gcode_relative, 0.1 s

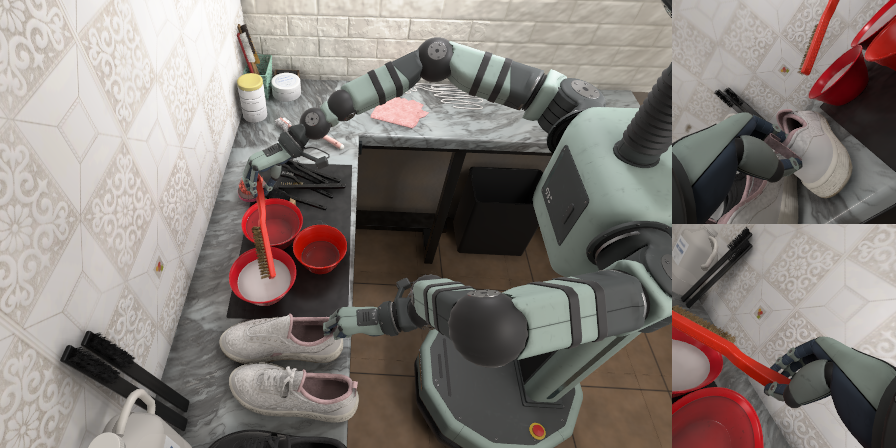R 731 -113 939, 30 34 -89, 82 38 42, 12, tips 13 23 105, 20 48 106, 3 47 105, -11 47 103. L 536 171 835, 48 3 -88, -88 -8 -48, 9, tips 12 -26 104, 19 -46 105, 5 -50 106, -8 -36 47. Camera 513 568 1684, 4 -62 -78, -100 -6 0

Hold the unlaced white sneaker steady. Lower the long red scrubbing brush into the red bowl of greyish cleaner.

T1 G91 G1 X-1.1 Y0.6 Z-8.0 A-1.2 B-0.3 C0.0 S0.3
T1 M100 (index) 0.4 1.0 0.7
T2 G91 G1 X0.0 Y0.0 Z0.0 A0.0 B0.0 C0.0 S0.0
T2 M100 (thumb) 0.0 -0.9 -0.9
T2 M100 (index) -0.4 0.9 -0.4
